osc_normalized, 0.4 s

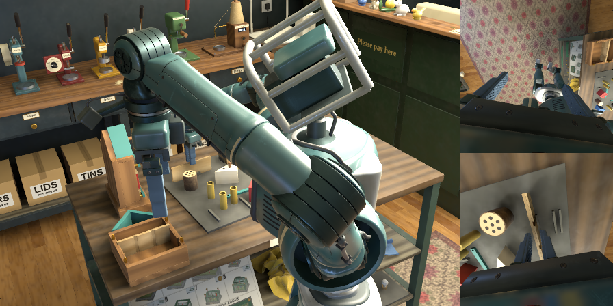R 309 -685 75, 0 1 -100, 44 -90 -1, 19. L 327 228 535, 0 0 -100, 0 -100 0, 110. Base. Camera 257 877 935, -5 -88 -48, -100 9 -5

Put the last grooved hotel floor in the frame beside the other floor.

[0.001, 0.002, -0.085, 0.000, 0.000, 0.000, 0.66, 0.000, 0.000, 0.000, 0.000, 0.000, 0.000, -1.00, 0.000, 0.000, 0.000]
